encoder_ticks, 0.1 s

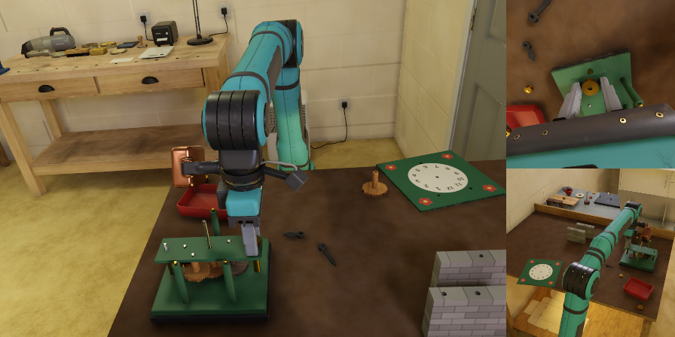R joints -1 17 74 0 89 85, 832 19 1002, 0 0 -100, 99 11 0, 32. Base. Camera 1335 164 1453, -83 -21 -51, -19 98 -10
2032,2244,2887,2047,3060,3018,32,0,0,2048

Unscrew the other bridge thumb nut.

2032,2245,2885,2049,3062,3421,32,0,0,2048
